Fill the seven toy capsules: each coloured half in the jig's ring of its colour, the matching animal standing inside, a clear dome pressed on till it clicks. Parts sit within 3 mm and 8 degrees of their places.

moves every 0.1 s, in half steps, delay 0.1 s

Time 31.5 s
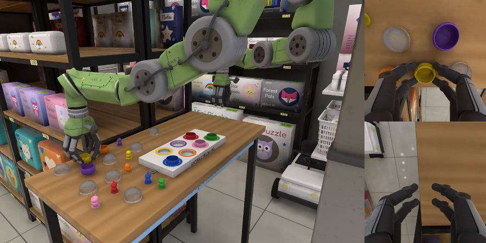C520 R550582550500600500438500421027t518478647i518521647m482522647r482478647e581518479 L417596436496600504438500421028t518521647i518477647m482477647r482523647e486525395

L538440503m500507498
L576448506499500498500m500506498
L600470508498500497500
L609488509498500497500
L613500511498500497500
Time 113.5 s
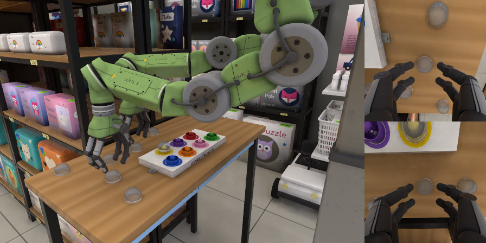C520 R457588460500600500439500421046t518469647i518531647m482531647r482469647e533513451 L448588410500600500439500421046t518531647i518469647m482469646r482531647e517531376

hold
hold
R504498502 L504496502
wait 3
R504530502
R502558503t500503500i500497500m500497500r500503500
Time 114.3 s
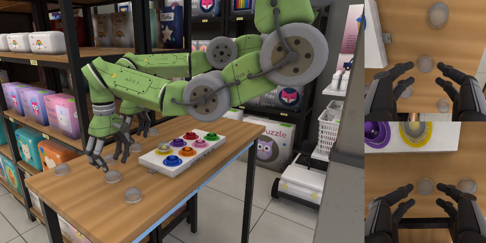C520 R457588460500600500439500421046t518469647i518531647m482531647r482469647e533513451 L448587410500600500439500421046t518531647i518469647m482469646r482531647e517531376

R502556503t500505500i500495500m500495500r500505500
R501530502t500505500r500505500
R503512500t500505500i500495500m500495500r500505500
Rt500505500i500495500m500495500r500505500
Rt500505500i500495500m500495500r500505500
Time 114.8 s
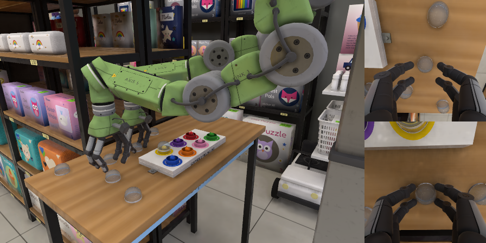C520 R456598461500600500439500421036t518474647i518526646m482526646r482474647e531516452 L448587410500600500439500421046t518531647i518469647m482469646r482531647e517531376

Rt500505500i500495500m500495500r500505500
Rt500500499i500500499m500499500r500505500
Ri500501500r500506500
Rt500505498i500494498m500495498r500505498
R503496500t500507498i500491498m500492497r500507497
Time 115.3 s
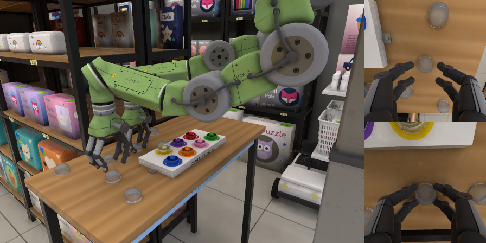C520 R457598460500600500439500421032t519477646i518525646m482524647r482479647e531516452 L448587410500600500439500421046t518531647i518469647m482469646r482531647e517531376

R503472500t500506499i500492498m500493498r500505497
R506444501t500504500i500494499m500494499r500504499
R519424505m500495499
R539420510t500505499i500494499m500494499r500505499
R565440518i500493498r500506498
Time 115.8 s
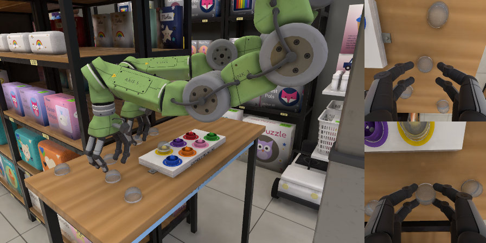C520 R458589461499600500439500421029t519478647i518524646m482522646r482480646e535515452 L448587410500600500439500421046t519531647i518469647m482469646r482531647e517531376

R588468525t500506498r500507498
R601488528m500493498
R601496528r500506498
R599500529
R601502528e583508499
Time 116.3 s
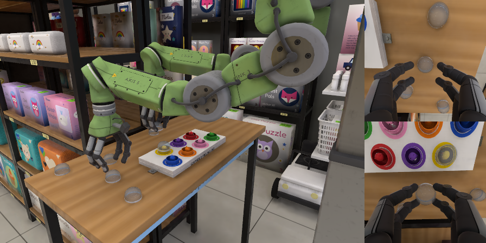C520 R479580467499600500439499421029t519479647i518524646m482522646r482480646e556521452 L448587410500600500439500421046t518531647i518469647m482469646r482531647e517531376

R601502528 Le498504501
R598506528
R586518522
R568526518500500497500
R543532512
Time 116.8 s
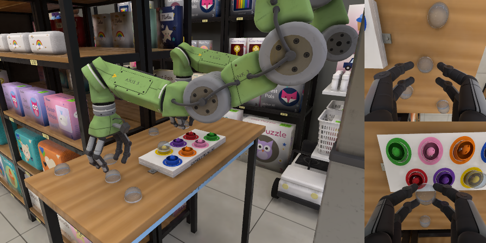C520 R503581473499600500439499421029t519479647i518524646m482522646r482480646e578524451 L448587410500600500439500421046t518531647i518469647m482469646r482531647e517531376

R519528505t500504498i500494498m500495499r500503499
R507520502
R503512500t500504499
Ri500494499r500504499
hold
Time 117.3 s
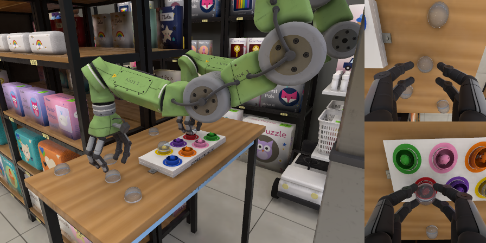C520 R509587475500600500439500421029t519478646i518523646m482522646r482480646e582527450 L448587410500600499439500421046t519531647i518469647m482469646r482531647e517531376

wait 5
R502500499
hold
hold
hold
R500502500 L502532499
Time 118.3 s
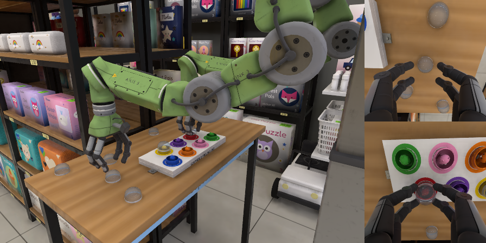C520 R509588475500600500439500421029t519478647i518524647m482522646r482480646e582527450 L448587410500600500439500421046t519531647i518469647m482469646r482531647e517531376

R498506501t500504499i500496499m500497499r500503499 L504560499t500497500i500503500m500502500r500497500
R500508503t500501500i500498500m500499500r500501500 L503556498t500495500i500505500m500505500r500495500
R501506502t500499500i500501500m500501500r500499500 L502532499t500495500r500495500
Rt500499500i500501500m500501500r500499500 Lt500495500i500505500m500505500r500495500
Rt500498500i500502500m500502500r500498500 L503502500t500495500i500505500m500504500r500495500
